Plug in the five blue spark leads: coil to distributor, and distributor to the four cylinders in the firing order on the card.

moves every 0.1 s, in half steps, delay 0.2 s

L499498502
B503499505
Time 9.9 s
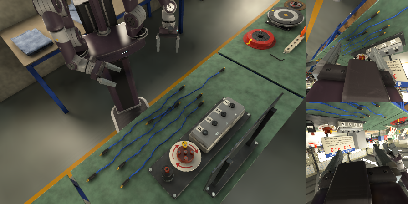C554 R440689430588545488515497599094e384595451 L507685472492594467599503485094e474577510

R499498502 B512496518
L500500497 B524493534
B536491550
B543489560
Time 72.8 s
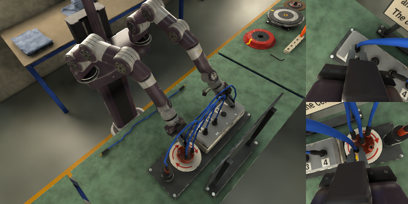C554 R522734351539577449421499438014e465632398 L595734411561576477463501407014e521642454

hold
R497498499503500501500 L503498498
R497494499 L503494498
hold
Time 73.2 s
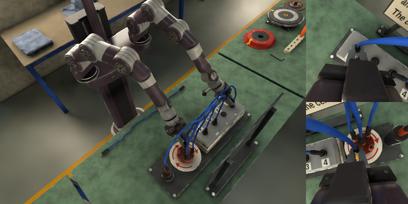C554 R522734351539577449421499438014e465632398 L595734411561576477463501407014e521642454

hold
hold
hold
hold
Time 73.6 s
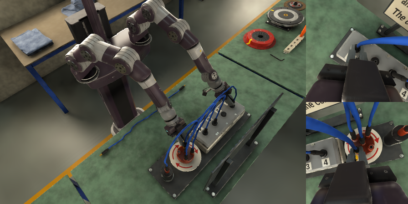C554 R522734351539578450422500438014e465632398 L595734411561576477463501407014e521641454

R497492499 L502492496
L502490496
hold
hold
hold
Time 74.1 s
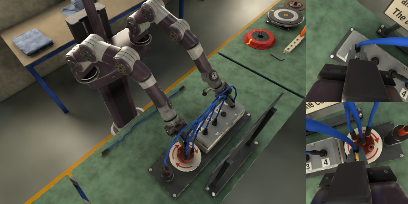C554 R522734351539578451421500438014e465631398 L595734411560576477463501407014e521641454

hold
hold
R496498501500500500500
hold
hold
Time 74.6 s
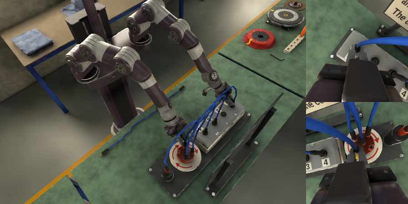C554 R522734351538578451421500438014e465631398 L595734411560576477463501407014e521641454

hold
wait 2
R497498499
R497498499500500500500
hold
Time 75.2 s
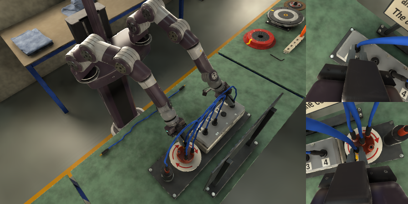C554 R522734351538578451422500438014e465631398 L595734411560576477463501407014e521641454

hold
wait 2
R496498501499500498510 L502484496
R496498501499500498508 L502480496499500498500
L502474496
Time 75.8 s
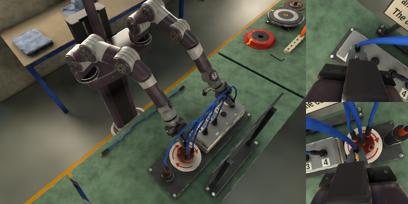C554 R522734351538578451422500438014e465631398 L595734411560576477463501407014e521641454

L502470496498502497500
L502468496498502497500
L502468496
L502478496499500498500
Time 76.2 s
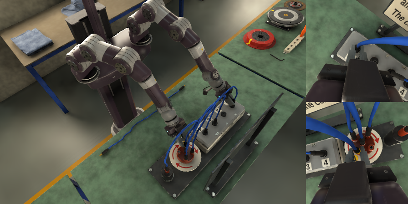C554 R522734351539578451422500438022e465631398 L595731411559577477462501407014e522639454

L499488498
L498488501501500502500
R498498501 L497486502
hold
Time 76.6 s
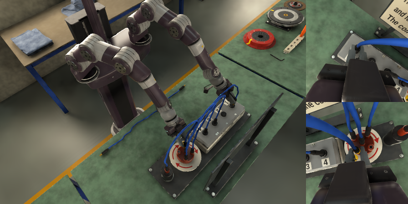C554 R522735351539578451422500438022e465631398 L596727410560577476462501407014e522636454

hold
hold
hold
hold
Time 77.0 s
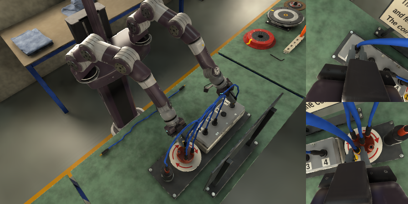C554 R522734351539578451422500438022e465631398 L596726410559577477462501407014e522634454

hold
R496496501 L496494501
R495494503497500499500
R497496502 L496496501
hold
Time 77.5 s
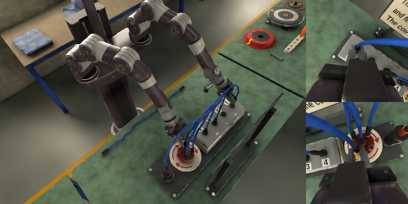C554 R522734351539578451422500438022e465631398 L596726410559577477462501407014e522634454

hold
hold
R496498501 L495500503
L492502505
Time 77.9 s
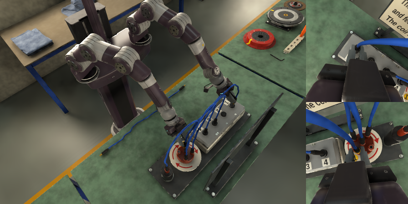C554 R522734351539577450422499438022e465631398 L596726410559577477462501407014e522633454

L492504505
L492508505
L495508503
L497508502
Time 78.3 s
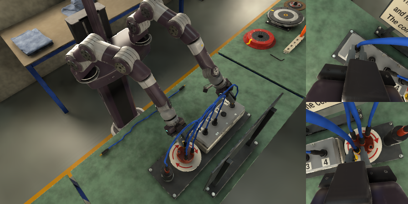C554 R522734351539577450422499438022e465631398 L595727411559577477462501407014e522634454

L497510502
L496510501
L496508501
L496506501
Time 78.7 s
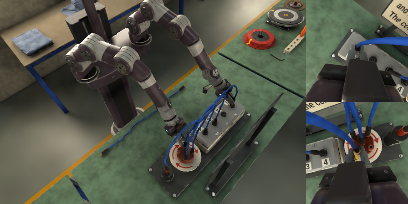C554 R522734351539577450422499438022e465631398 L595730411559577477462501407014e521637455

L497510502
L497514502
L495516503
L492514503
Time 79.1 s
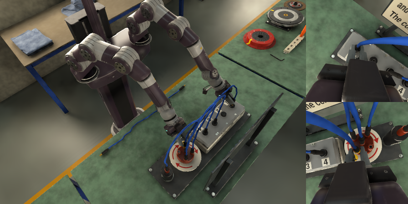C554 R522734351539577450422499438022e465631398 L595731411560576477462501407014e521639455

L492512503
L492516503
L492520503
L492522503
